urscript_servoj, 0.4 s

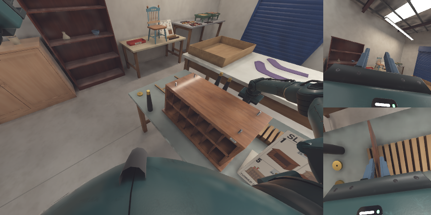R joints 78 55 -118 39 94 -45 55, 518 -667 123, 19 -37 -91, -89 -46 0, 16. L joints 72 68 -52 128 -11 -50 85, 521 260 667, 89 -9 46, -10 -100 0, 42. Torso joints 379. Base. Head -11 47. Camera 107 -15 646, 67 -13 -73, -18 -98 0
servoj([1.3660, 0.9665, -2.0623, 0.6800, 1.6442, -0.7830, 0.9647]) # right
rq_move(217) # right
servoj([1.2591, 1.1854, -0.9160, 2.2426, -0.1872, -0.8672, 1.4869]) # left
rq_move(158) # left
set_torso([0.379])
set_base([0.000, 0.000, 0.0000])
set_head([-0.1853, 0.8244])

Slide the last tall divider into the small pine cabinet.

servoj([1.3236, 0.9417, -2.0437, 0.6360, 1.6631, -0.7647, 0.9478]) # right
set_base([0.000, 0.000, 0.0001])
